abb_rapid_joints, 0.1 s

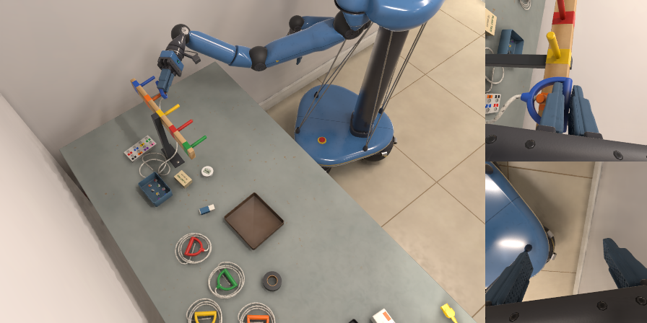R joints -16 -20 119 0 -94 131, 320 -145 577, 8 3 -100, 91 -41 7, 94. L joints 14 60 64 110 83 131, 691 581 1085, 5 98 -21, 23 20 95, 12. Torso joints 475. Base. Camera 170 1475 2191, 14 -50 -86, -98 -20 -4
T_ROB_R: MoveAbsJ [-16.3,-20.0,119.1,0.0,-94.1,130.6], vmax, fine, tool0;
T_ROB_R: g_MoveTo 94.0;
T_ROB_L: MoveAbsJ [13.9,59.8,63.8,109.8,83.1,130.9], vmax, fine, tool0;
T_ROB_L: g_MoveTo 12.4;
Set_torso [475.5];
Set_base [0.0,0.0,0.0];

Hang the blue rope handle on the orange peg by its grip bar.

T_ROB_L: MoveAbsJ [14.6,61.7,59.5,110.2,81.6,133.0], vmax, fine, tool0;
T_ROB_L: g_MoveTo 0.1;
Set_base [0.1,0.2,0.0];
